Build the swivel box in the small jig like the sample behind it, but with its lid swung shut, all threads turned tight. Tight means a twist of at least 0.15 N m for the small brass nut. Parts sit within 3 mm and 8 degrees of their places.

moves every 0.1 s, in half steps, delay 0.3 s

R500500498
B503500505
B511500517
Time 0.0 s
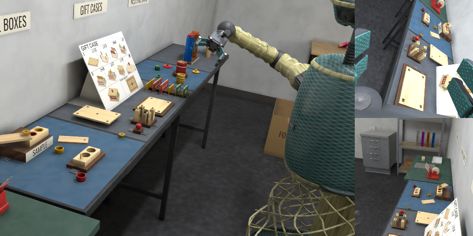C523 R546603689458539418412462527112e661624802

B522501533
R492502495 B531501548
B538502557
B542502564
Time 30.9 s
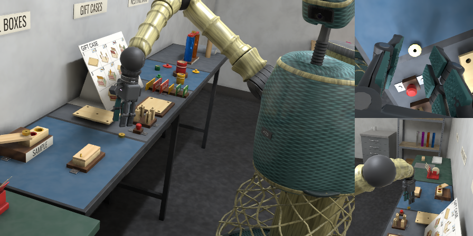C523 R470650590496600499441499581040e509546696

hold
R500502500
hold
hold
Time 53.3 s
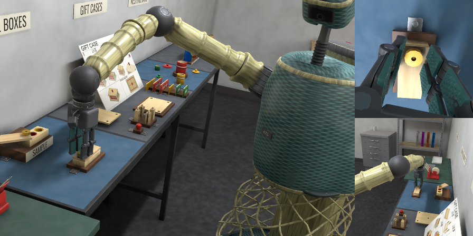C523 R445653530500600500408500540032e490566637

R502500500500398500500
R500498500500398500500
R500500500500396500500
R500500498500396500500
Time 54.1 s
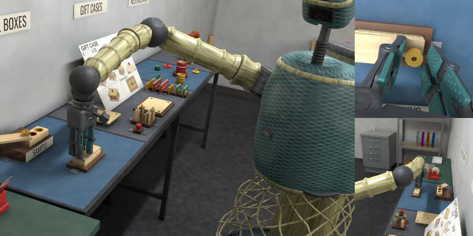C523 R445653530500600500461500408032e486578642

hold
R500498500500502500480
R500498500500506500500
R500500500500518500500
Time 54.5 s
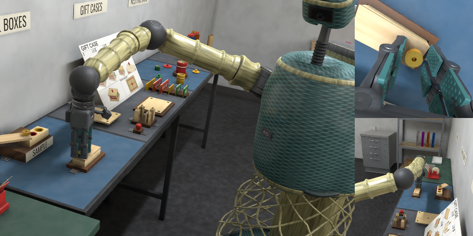C523 R445653530500600500495500400032e485580642

R500500500500550500500
R500500500500582500500
R500500500500600500500e509472491
R500500500500604500500
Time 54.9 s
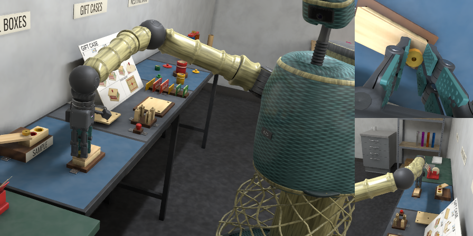C523 R445653530500600500483500401021e485579642

R500500500502604500500
R500500500502604500500
R500500500502606500500
R500500500500606500500
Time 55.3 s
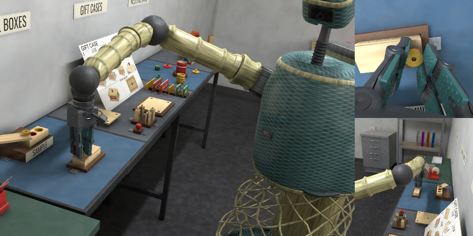C523 R445653530500600499427500432021e487574641

R500500500500604502500
R500500500502604502500
R500500500502606500500
R500500500500606500500
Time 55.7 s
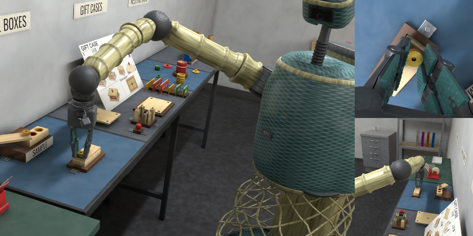C523 R445653530501600500401501515021e490568638

R500500500500604502500e518464482
R500500500502604502500
R500500500502604500500
R500500500502604500500
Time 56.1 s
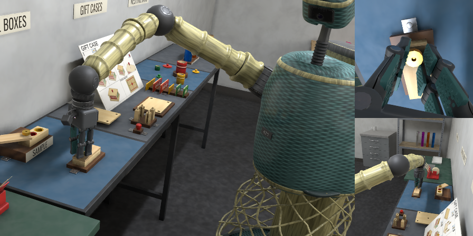C523 R445653530501600499443501582021e493561635

R500500500502606500500
R500500500502606500500e527464470
R500500500502604502500
R500500500502604502500
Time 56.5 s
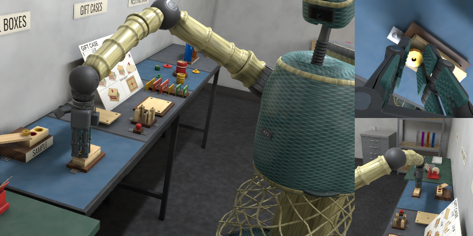C523 R445653530500600500509500600021e496556631

R500500500500604500500
R500500500500600500511
R500500500502560500500
R502500500502508502500
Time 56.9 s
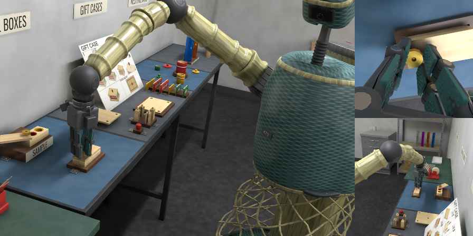C523 R445653530500600500578500563021e502548625

R500500500500456502500
R500500500500416500500e477522526
R500500500500400498500
R500500500500398500500
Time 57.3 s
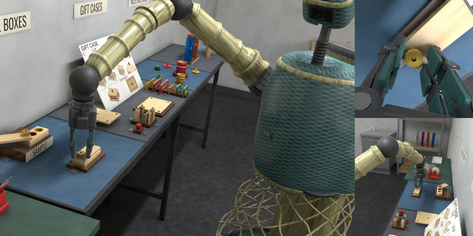C523 R445654530500600500596500528032e504546622

R500500500500398500500
R502500500500396500500
R500500498500396500500
R500500500500398500500e482528520
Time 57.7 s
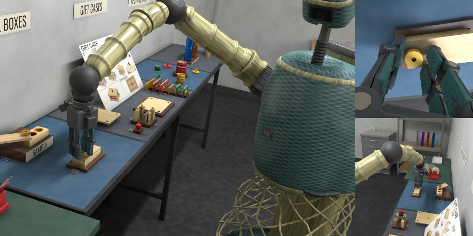C523 R445654530500600500551500586032e498553629

R502500500500398500500
R502500500500398500500
R500500500500398498500
R500500500500398498500
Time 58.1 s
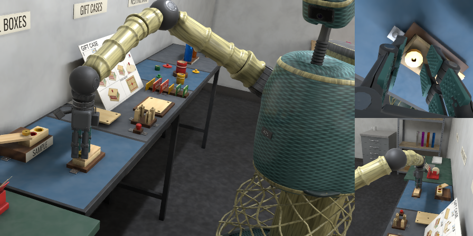C523 R445654530500600500474500597032e494559634

R500500498500398500500
R502500498500396500500
R502500500500396500500
R500500500500398500500
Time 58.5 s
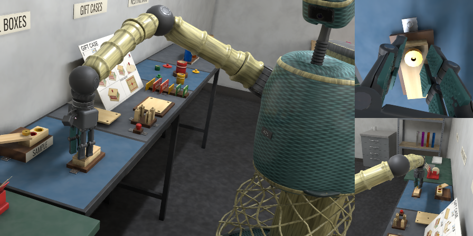C523 R445654530500600500414500550032e490566637

R500500500500398500500
R500500498500398500500
R500500500500398498500
R502500500500396498500
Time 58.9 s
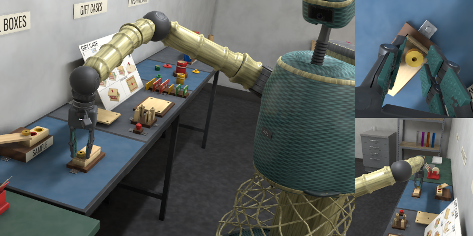C523 R445653530500600500403500474032e487573640

R500500500500396500500
R502500500500402500500
R502500498500438500500
R500498500500478500500
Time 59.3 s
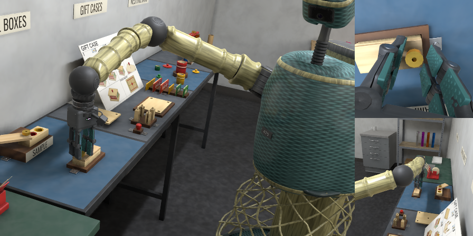C523 R445654530500600500442500418032e486577641

R500498500500496500500
hold
R500500500500502500480
R500500500500506500500
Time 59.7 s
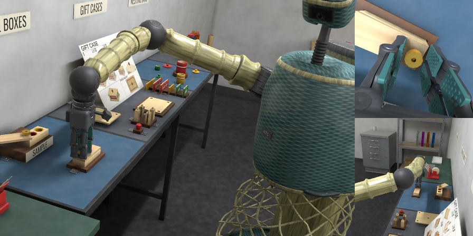C523 R445654530500600500486500401032e485580642

R502500500500514500500
R502500500500548500500
R500500500500584500500
R500500500500600500500e509474491
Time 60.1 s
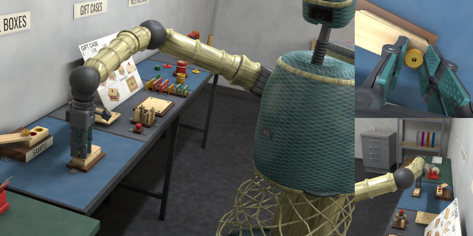C523 R445653530500600500485500401022e485580642

R500500500500602500500
R500500500502602500500
R500500500502602500500
R500500500500602500500
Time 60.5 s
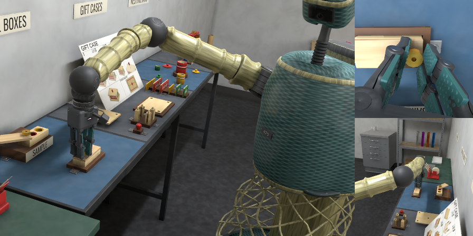C523 R445654530500600500436500423021e486576641

R500500500500604500500
R500500500500604500500
R502500500502602500500
R502500500502602500500
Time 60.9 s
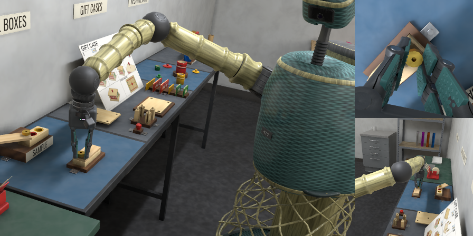C523 R445654530500600500400500491021e488571639

R500500500502602500500e518466482
R500500500500602500500
R500500500502604500500
R500500500502604500500
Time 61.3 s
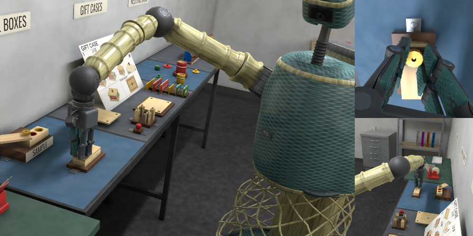C523 R445654530500600500423500564021e491565637

R500500500502602500500
R500500500502602502500
R500500500502602502500
R500500500500602500500e527464468
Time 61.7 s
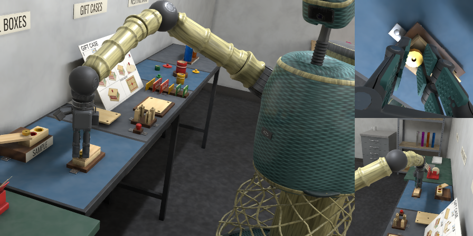C523 R445654530501600500501500600021e496556631

R500500500500604500500
R500500500502604500500
R500500500502596500511
R500500500502558500500
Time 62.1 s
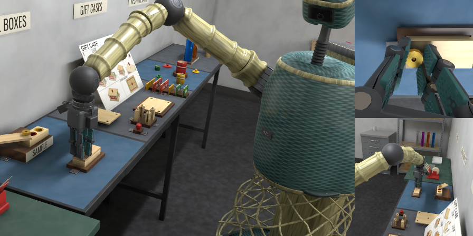C523 R445654530500600499564500577021e500551627

R500500500502508500500
R500500500500456500500
R500500500500418500500
R500500500500402500500
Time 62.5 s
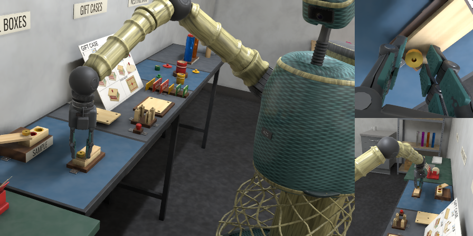C523 R445654530500600500598500522032e505545621

R500498500500398500500
R502500500500398500500
R500500500500398500500e480526524
R502500500500398500500
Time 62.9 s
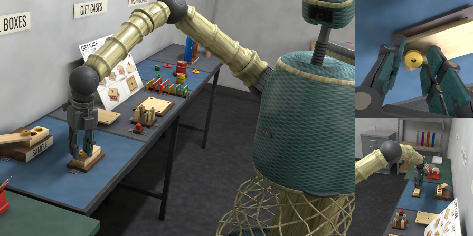C523 R445654530500600500567500574032e499552627

R500498498498398500500
R500502500500398500500
R498500500500400500500
R502500498500400500500
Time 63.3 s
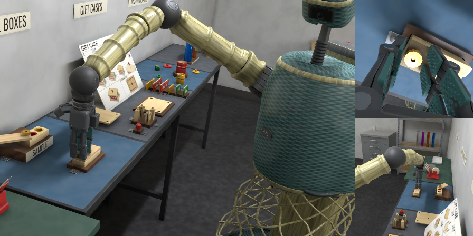C523 R445654530500600500505500600032e496556631

R502498500500398500500
R502500500500398498500
R500500498500398498500
R500502500500398500500
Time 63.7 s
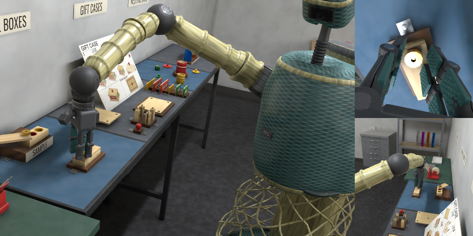C523 R445654530500600500426500568032e491565637

R500500500500398500500
R500500500500398500500
R500500498500398500500
R502500500500400500500
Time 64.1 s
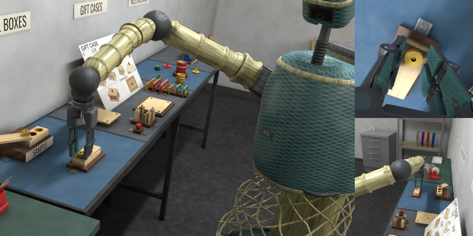C523 R445654530500600500400500496032e488572639

R500500500500400500500
R500500500500398500500
R502500498500402500500
R500500498500438500500
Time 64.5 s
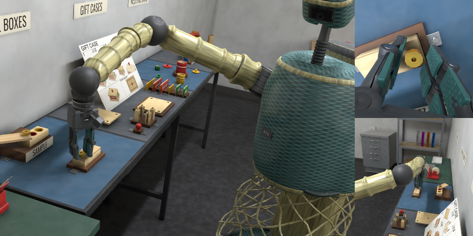C523 R445654530500600500425500434032e486576641

R500498500500478500500
hold
hold
R500500500500506500480
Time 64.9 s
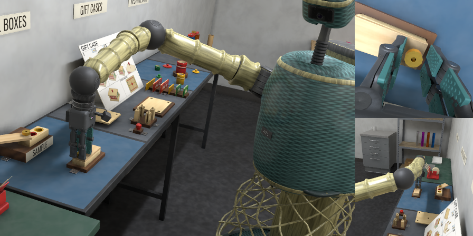C523 R445654530500600500482500402032e485580642

R500500500500518500500
R500500500500552500500
R500500500500584500500e509476493
R500500500500598500500
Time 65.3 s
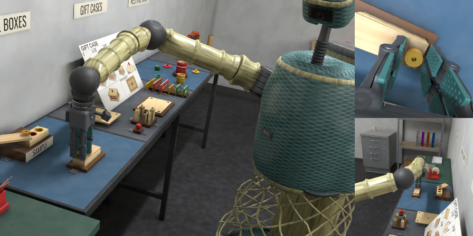C523 R445654530500600500479500402029e485580642

R500500500500602500500
R500498500500602500500
R500498500500602500500
R500500500500602500500
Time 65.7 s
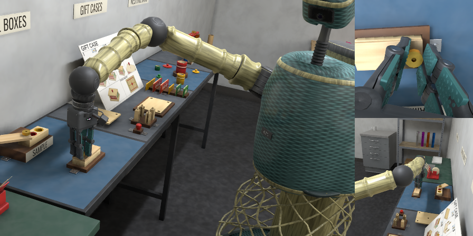C523 R445654530500600500425500433021e487575640

R500498500500602502500
R500498500500602502500
R500498500502602502500
R500498500502602500500
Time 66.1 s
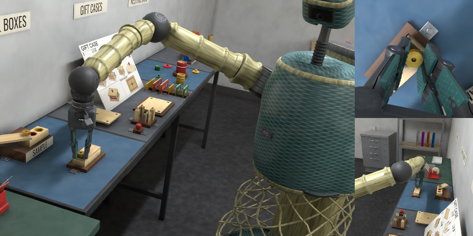C523 R445654530501600500400501505021e489570639

R500498500500600500500
R500498500500600502500
R500498500502602502500e520462478
R500498500502602502500
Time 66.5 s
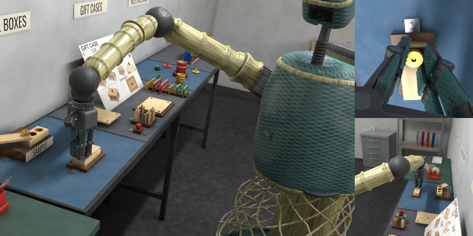C523 R445654530501600500426500567021e491565636

R500498500500602500500
R500498500500602500500
R500498500502598500500
R500498500502578502500
